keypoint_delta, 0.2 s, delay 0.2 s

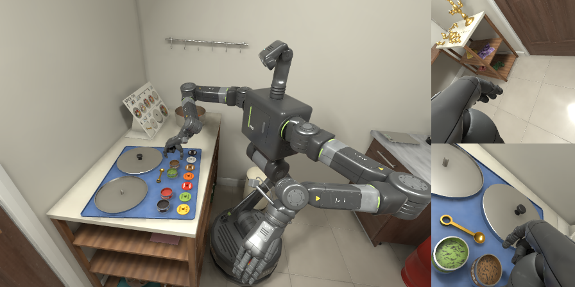R -194 665 869, 0 100 0, -99 0 11, 42, tips 15 8 124, 15 86 125, 6 44 74, -10 40 66, -22 39 60. L 127 580 307, 0 100 0, 72 0 70, 96, tips 15 12 123, 21 -106 124, 4 -106 125, -13 -107 122, -28 -104 102. Base. Camera 747, 3 55 84, 100 -5 0

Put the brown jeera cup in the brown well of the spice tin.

R500536502501500498501501498t501500500i500500500m500500500r500500500l500500500 L500500500 B500500500
